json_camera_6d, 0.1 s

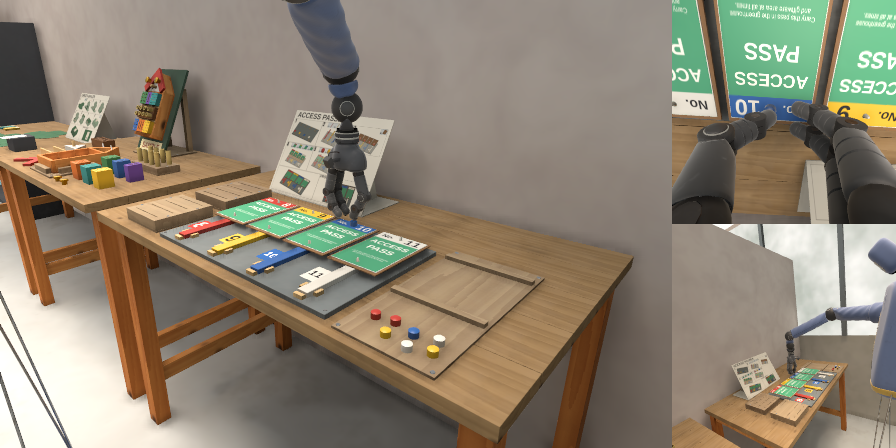R 30 -36 1216, 1 94 34, -73 -22 65, 18, tips 0 -21 177, 15 19 179, -15 19 178. Base. Camera 444, -1 -94 -35
{"arm": {"position": [0.030, -0.036, 1.216], "rotation": [-0.682, 0.255, -0.685, -0.731, -0.220, 0.646], "gripper": 0.018, "thumb": [0.000, -0.021, 0.177], "index": [0.015, 0.019, 0.179], "middle": [-0.015, 0.019, 0.178]}, "base": [0.000, 0.000, 0.000]}

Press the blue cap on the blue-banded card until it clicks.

{"arm": {"position": [0.032, -0.044, 1.198], "rotation": [-0.695, 0.249, -0.675, -0.719, -0.237, 0.653], "gripper": 0.027, "thumb": [0.000, -0.028, 0.179], "index": [0.015, 0.022, 0.179], "middle": [-0.015, 0.022, 0.178]}, "base": [0.000, 0.000, 0.000]}
